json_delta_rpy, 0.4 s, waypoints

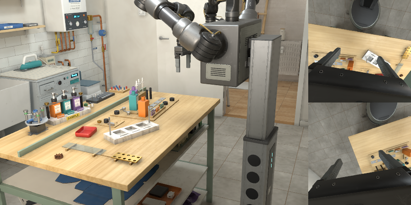R 358 -496 414, 0 0 -100, 0 100 0, 110. L 317 -22 335, 0 0 -100, 0 100 0, 110. Base. Camera -482 1568 709, 50 -81 -30, -85 -52 -3

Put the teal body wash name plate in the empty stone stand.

{"right": {"position": {"x": 0.2, "y": 1.5, "z": 0.7}, "rotation": {"roll": -0.1, "pitch": 0.0, "yaw": 0.0}}, "left": {"position": {"x": -0.4, "y": 1.0, "z": -0.1}, "rotation": {"roll": -0.1, "pitch": 0.0, "yaw": 0.0}}, "base": {"forward": -0.4, "left": 0.0, "turn_left": 13.1}}
